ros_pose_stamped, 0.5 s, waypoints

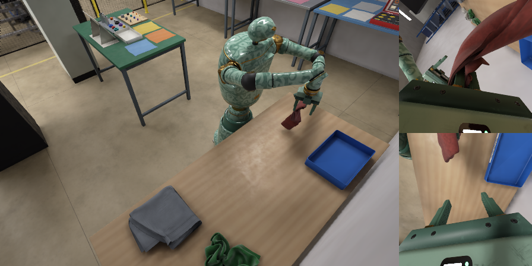R 555 -192 1151, 0 -2 -100, 94 33 -1, 71. L 510 -68 1077, 31 -95 -5, 77 28 -58, 5. Base. Camera 845 -1130 1975, -52 42 -75, 68 73 -6
right_pose: {position: {x: 0.5547, y: -0.1917, z: 1.1505}, orientation: {x: 0.580, y: 0.815, z: -0.008, w: 0.003}}
right_gripper: {position: 0.0708}
left_pose: {position: {x: 0.5102, y: -0.0675, z: 1.0769}, orientation: {x: 0.230, y: 0.688, z: -0.555, w: 0.407}}
left_gripper: {position: 0.0055}
base: {forward: 0.0000, left: 0.0000, turn_left: 0.000}

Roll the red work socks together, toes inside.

left_pose: {position: {x: 0.5102, y: -0.0675, z: 1.0769}, orientation: {x: 0.228, y: 0.688, z: -0.556, w: 0.406}}
left_gripper: {position: 0.0002}
base: {forward: 0.0000, left: 0.0002, turn_left: 0.000}
